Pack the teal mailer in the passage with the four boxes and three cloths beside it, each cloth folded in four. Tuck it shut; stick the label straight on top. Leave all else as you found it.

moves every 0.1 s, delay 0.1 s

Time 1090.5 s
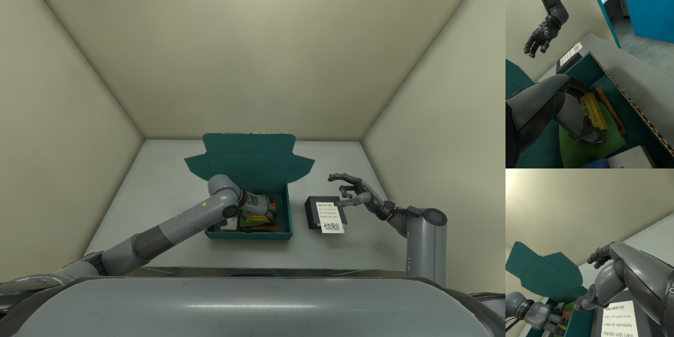C555 R570626319402517509509500600080t517498624i528595625m506595625r487540566e575616211 L505659307504600500400504501084t516502624i528402625m506401625r487458557e410612255 E500554

Lt501485501i500508501m499507500
Lt500495501i500503501m500502500r500500501
Lt500501500i500499500m500499500r500501501
Lt500501500i500499500m500499500
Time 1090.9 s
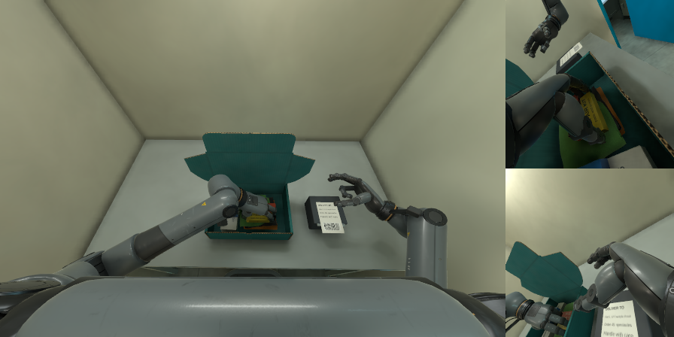C555 R570626319402517509509500600080t517498624i528595625m506595625r487540566e575616211 L505659307504600500400504501086t516503623i528401625m506401625r486457556e410612255 E500554

Lt500501500m500498500
Lt500501500i500498500m500498500
Lt501505499i500496499m500494500r500501501
Lt501507499i501494499r500501505
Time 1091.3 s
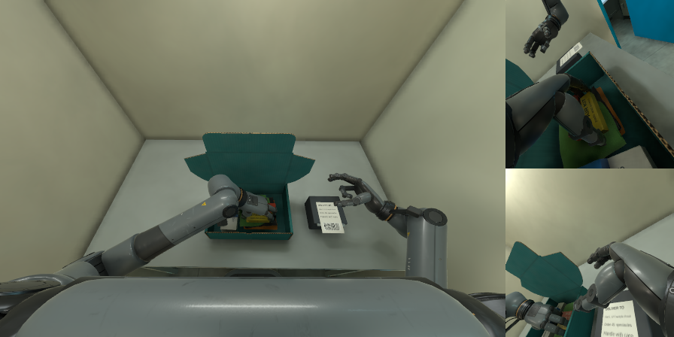C555 R570626319402517509509500600080t517498624i528595625m506595625r487540566e575616211 L505659307504600500400504501090t516506623i529399624m506398625r487458557e410612255 E500554

Lt501505499i500496499m500497500r500501505
Li500499500r500501506
Lr500501505
hold
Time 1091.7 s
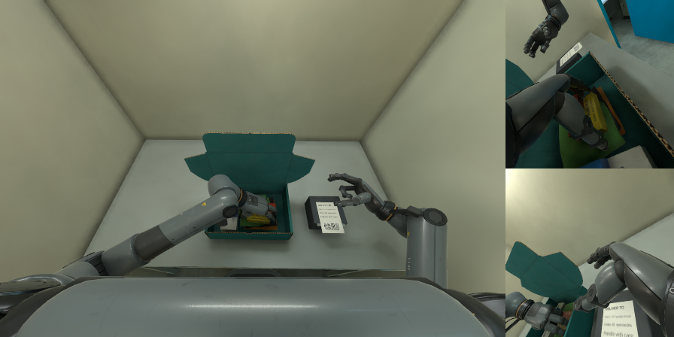C555 R570626319402517509509500600080t517498624i528595625m506595625r487540566e575616211 L505659307504600500400504501096t517511622i529394624m506394625r487460563e410612255 E500554

Lr500500502
hold
Lr500500501
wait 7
L500499500
L500493499
L500487499
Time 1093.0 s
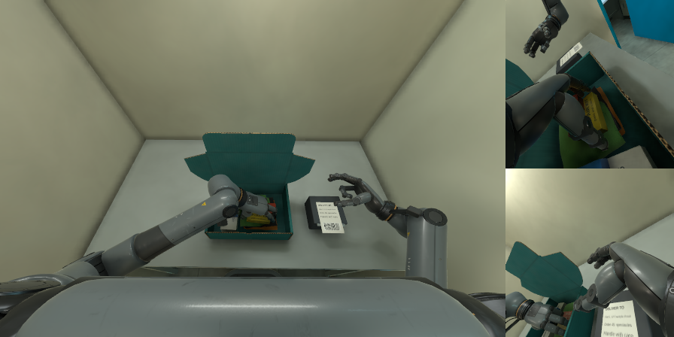C555 R570626319402517509509500600080t517498624i528595625m506595625r487540566e575616211 L505659307504600500400504501096t517511622i529395624m506394625r487460567e410612255 E500554

L499484500
L499484500
L500483499
L499483499
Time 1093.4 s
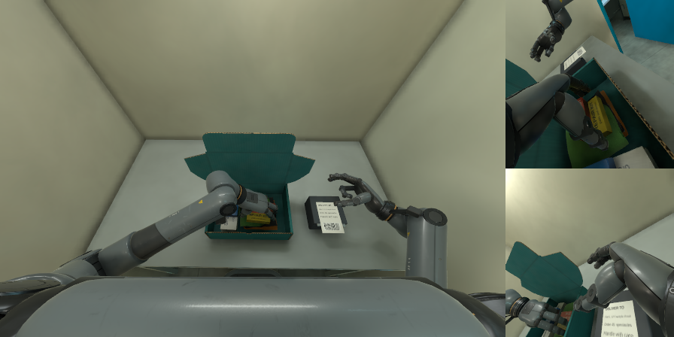C555 R570626319402517509509500600080t517498624i528595625m506595625r487540566e575616211 L505653307504600500400504501096t517511622i529395624m506394625r487460567e409611256 E500554

L496479500
L493474500e496496502
L491471500
L491473499
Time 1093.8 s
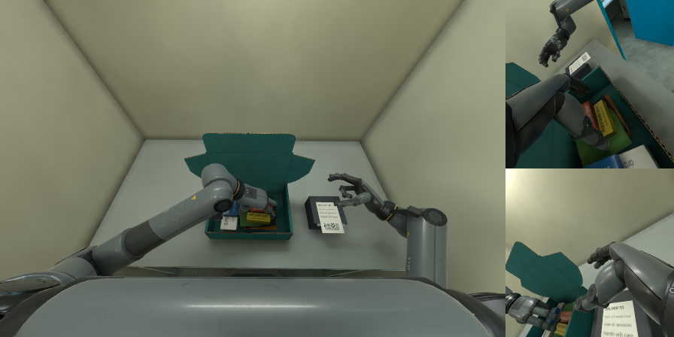C555 R570626319402517509509500600080t517498624i528595625m506595625r487540566e575616211 L504644306504600501400504500096t517511622i529395624m506394625r487460567e407609257 E500554

L495484500
hold
L500500500
hold
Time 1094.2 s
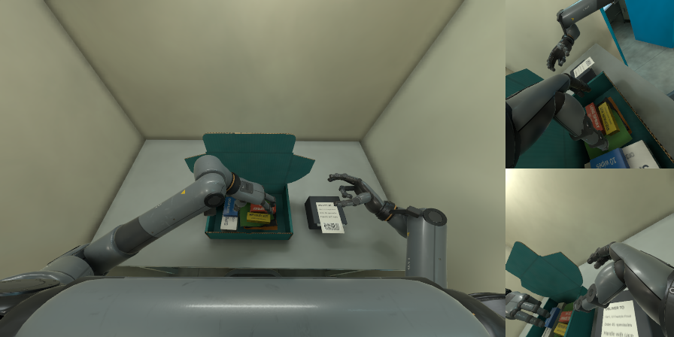C555 R570626319402517509509500600080t517498624i528595625m506595625r487540566e575616211 L501636306504600500400504500096t517511622i529395624m506394625r487460567e406608258 E500554

hold
hold
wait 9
R500499501 L500500501 B499500500
R500499502 L500500503 B498500500
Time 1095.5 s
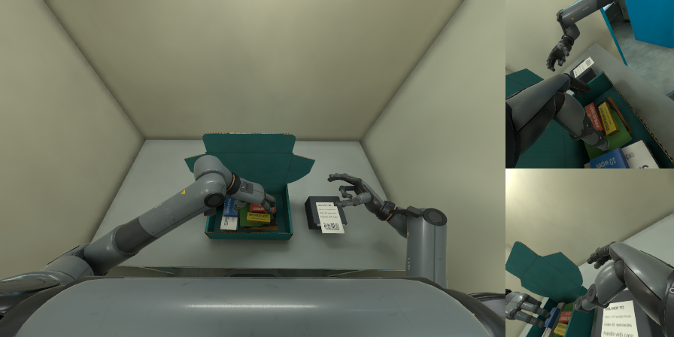C555 R570626319402517509509500600080t517498624i528595625m506595625r487540566e575616211 L501636306504600500400504500096t517511622i529395624m506394625r487460567e405608258 E500554

R500500504 L500499504 B496500500
R500500505 L500499505 B495500500
R500500506 L500500506 B493500500
R500500508 L500500508 B492500500
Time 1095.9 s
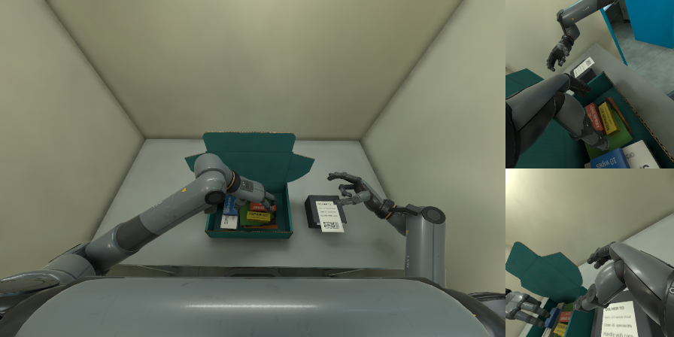C555 R570626321402517509509500600080t517498624i528595625m506595625r487540566e576617212 L501636308504600500400504500096t517511622i529395624m506394625r487460567e406608259 E500554

R500500509 L500500509 B491500500
R500500510 L500500510 B490500500
R500499512 L500500511 B488500500
R500499512 L500499512 B487500500
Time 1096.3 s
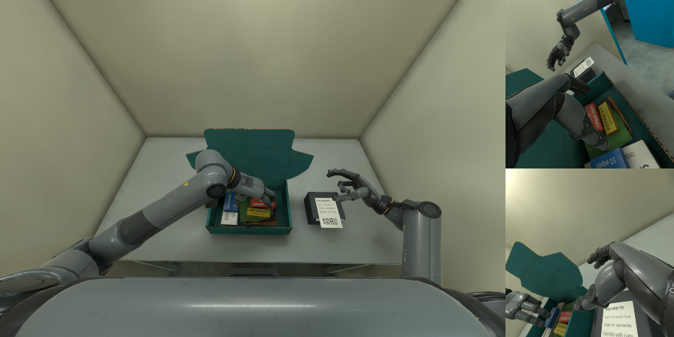C555 R570626325402517509509500600080t517498624i528595625m506595625r487540566e577617215 L501636312504600500400504500096t517511622i529395624m506394625r487460567e407607262 E500554

R500500513 L500499513 B487500500
R500500514 L500500514 B486500500
R500500515 L500500516 B485500500
R500500516 L500500516 B484500500
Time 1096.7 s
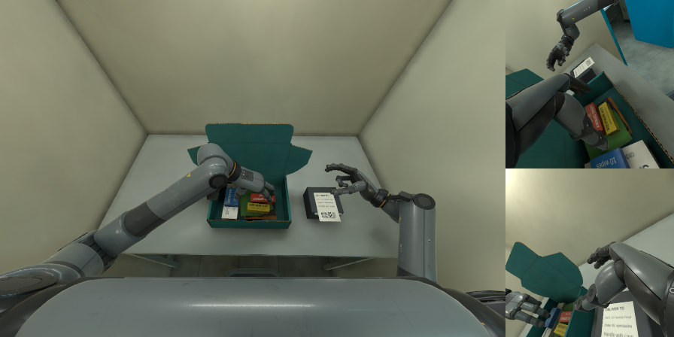C555 R570626331402517509509500600080t517498624i528595625m506595625r487540566e578618220 L501636318504600500400504500096t517511622i529395624m506394625r487460567e408607266 E500554

R500500516 L500499516 B484500500
R500500515 L500500516 B484500500
R500500516 L500500517 B483500500
R500500517 L500500517 B483500500
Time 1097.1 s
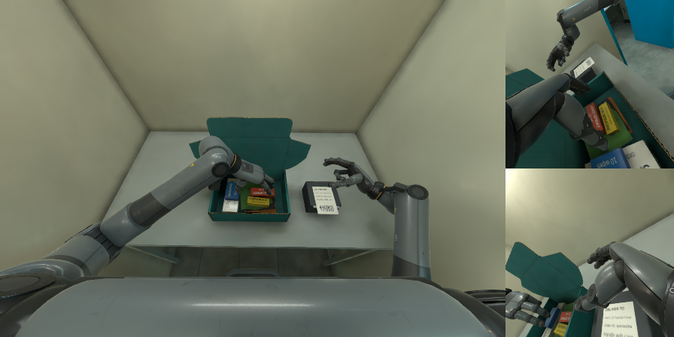C555 R570626337402517509509500600080t517498624i528595625m506595625r487540566e580619226 L501636325504600500400504501096t517511622i529395624m506394625r487460567e410606270 E500554

R500500517 L500499516 B483500500
R499499517 L500499517 B483500500
R499500516 L500500517 B483500500
R500500516 L500500516 B484500500
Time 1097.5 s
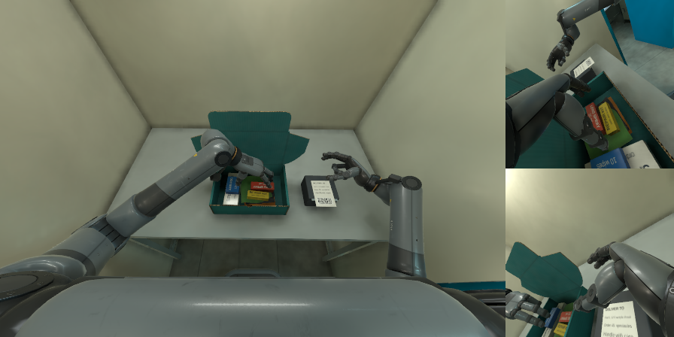C555 R570626345402517509509500600080t517498624i528595625m506595625r487540566e582619233 L501636332504600500400504500096t517511622i529395624m506394625r487460567e412604275 E500554

R500500516 L500500515 B485500500
R500500515 L500500515 B485500500
R500500514 L500500515 B485500500
R500499513 L500499513 B486500499
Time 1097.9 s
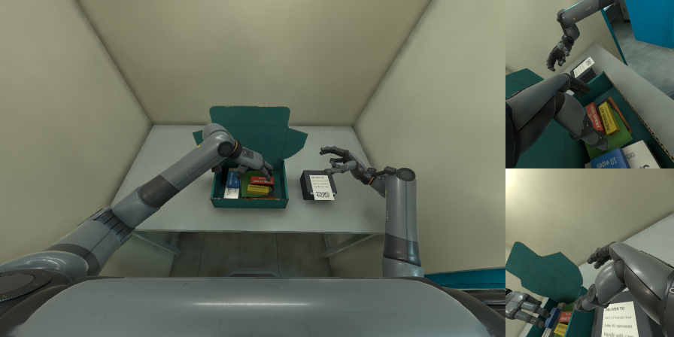C555 R570626352402517509509500600080t517498624i528595625m506595625r487540566e583619239 L501636339504600500400504501096t517511622i529395624m506394625r487460567e415603279 E500554

R500500512 L500500512 B488500499
R500500511 L500500511 B489500500
R500501511 L500500511 B490500500
R500500509 L500500510 B491500500
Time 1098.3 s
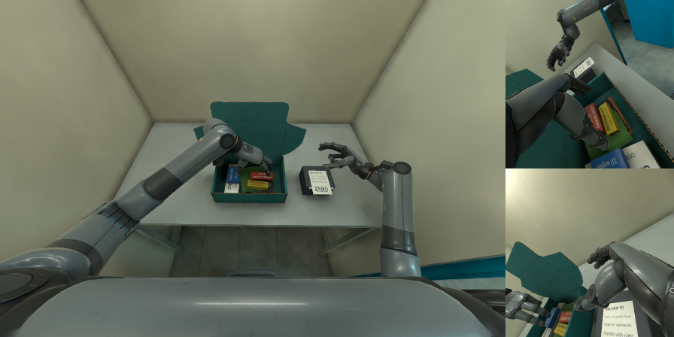C555 R570626357402517509509500600080t517498624i528595625m506595625r487540566e583618245 L501636344504600500400504501096t517511622i529395624m506394625r487460567e417601282 E500554

R500500508 L500500508 B492500500
R500499507 L500500506 B493500500
R500500505 L500499505 B494500500
R500501504 L499500504 B496500500
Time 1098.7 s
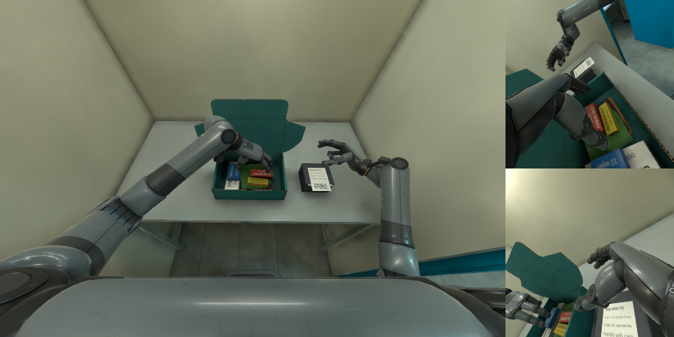C555 R570626361402517509509500600080t517498624i528595625m506595625r487540566e584618248 L501636348504600500400504501096t517511622i529395624m506394625r487460567e418601284 E500554

L499500503 B498500500
hold
hold
hold
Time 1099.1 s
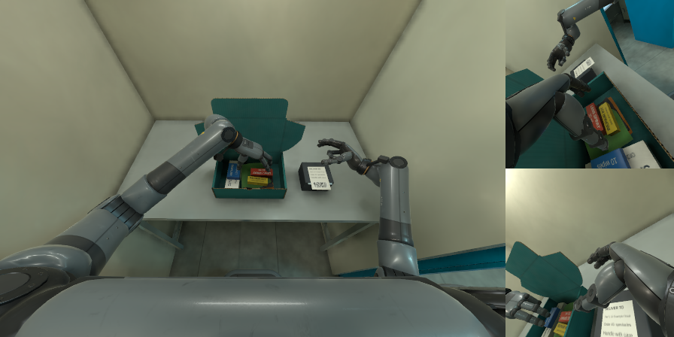C555 R570626362402517509509500600080t517498624i528595625m506595625r487540566e584618249 L501636349504600500400504500096t517511622i529395624m506394625r487460567e419600285 E500554

R500499500
hold
hold
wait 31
R493481501499501494500 L499498502502496494500t500499501i500502501m500502500
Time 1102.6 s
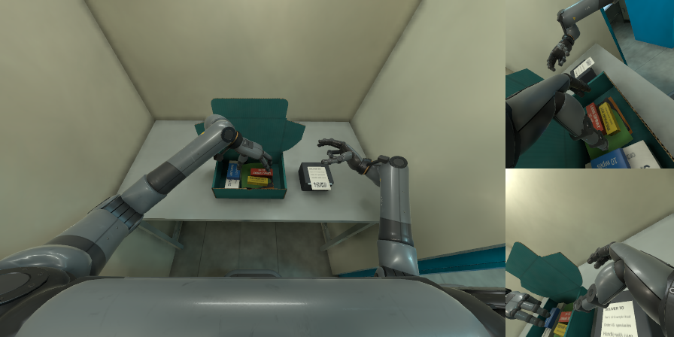C555 R570626362402517509509500600080t517498624i528595625m506595625r487540566e584617249 L501636349504600500400504500096t517511622i529395624m506394625r487460567e419600285 E500554

R487463503498502488500 L497496503503492489500t500498501m500503500
R483454503498502486500 L495495503504490487500i500502501
R482455503498502486500 L496494503504490487500t500497501i500503501m500503500
R482457505499502486500 L497495503504490487500
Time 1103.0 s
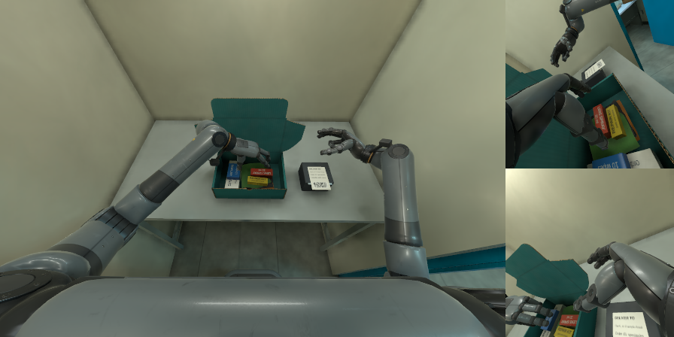C555 R565611363406533511512501599080t517498624i528595625m506595625r487540566e588616247 L501635351519598506402519490096t517510623i529397625m506397625r487460567e416604279 E500554

R480461507499502488500 L497497504504490487500t500497501i500503500m500502500
R476466508499501493500 L497497504504490487500t500496501i500501500m500502500
R472471510 L497496504504491487500t500499500m500502500
R469475511500500499500 L497496503504491487500t500498500i500501500m500502500
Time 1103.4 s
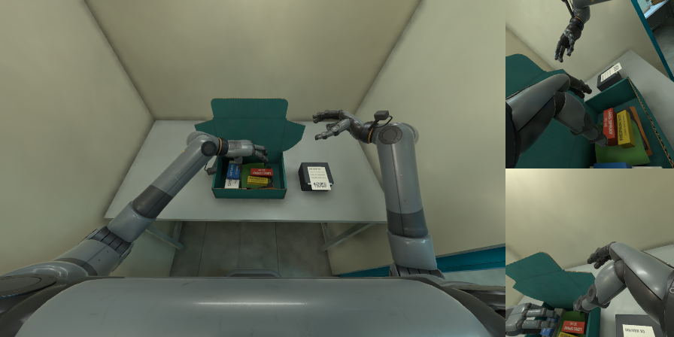C555 R555596366412547512514500599080t517498624i528595625m506595625r487540566e592613252 L500633352536592516410538477089t517506624i528400625m506400625r487460567e414609269 E500554

R468478512 L497496503503490486500t500493502i500505501m500505501r500499498
R468481511 L497496504504490486500t500499500i500502500m500501500r500499500
R469483509e487500519 L498497503504490487500t500496501i500501500m500503500r500500499
R471488507 L498497503504490487500t500503498i500499499m500501499r500500501
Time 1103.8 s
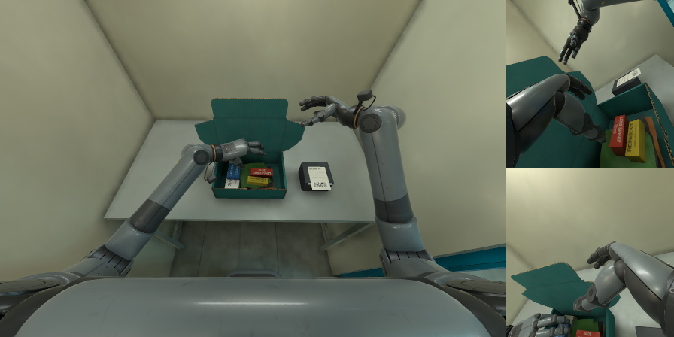C555 R542587370413547512514500599080t517499624i528595625m506595625r487540566e590612261 L499630354550582527424557468083t517502625i528403625m506403625r487459566e415613259 E500554

R474493504 L498496503504490487500t500501500i500499500m500501500
R476496501 L498496505504491487500t500495500i500503500m500503500r500500499
R477498500 L499496506504491487500t500498500i500503500m500501500r500500501
R478500500 L499495509503490487500t500495500i500502500m500503500r500500499
